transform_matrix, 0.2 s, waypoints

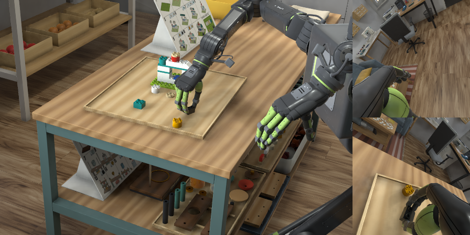R 428 -261 46, 0 0 -100, 84 54 0, 26, tips 15 26 124, 23 67 125, 5 67 125, -10 40 60, -21 40 54. L 357 354 293, 0 0 -100, -100 0 0, 96, tips 15 12 123, 21 -106 124, 4 -106 125, -13 -107 122, -28 -104 102. Base. Camera 817 1325 912, -19 -85 -49, -98 19 4
right matrix: -0.538 0.843 -0.002 0.428 0.843 0.538 0.001 -0.261 0.002 -0.001 -1.000 0.046; gripper: 0.026; thumb: 0.015 0.026 0.124; index: 0.023 0.067 0.125; middle: 0.005 0.067 0.125; ring: -0.010 0.040 0.060; little: -0.021 0.040 0.054
left matrix: 0.002 -1.000 0.000 0.357 -1.000 -0.002 -0.002 0.354 0.002 0.000 -1.000 0.293; gripper: 0.096; thumb: 0.015 0.012 0.123; index: 0.021 -0.106 0.124; middle: 0.004 -0.106 0.125; ring: -0.013 -0.107 0.122; little: -0.028 -0.104 0.102
base: 0.000 0.000 0.000

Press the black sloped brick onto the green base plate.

right matrix: -0.419 0.908 -0.002 0.430 0.908 0.419 -0.002 -0.295 -0.002 -0.002 -1.000 0.118; gripper: 0.011; thumb: 0.018 0.056 0.113; index: 0.022 0.053 0.121; middle: 0.006 0.052 0.119; ring: -0.010 0.041 0.058; little: -0.021 0.040 0.053
left matrix: 0.002 -1.000 0.000 0.357 -1.000 -0.002 -0.002 0.355 0.002 0.000 -1.000 0.293
base: 0.000 0.000 0.001
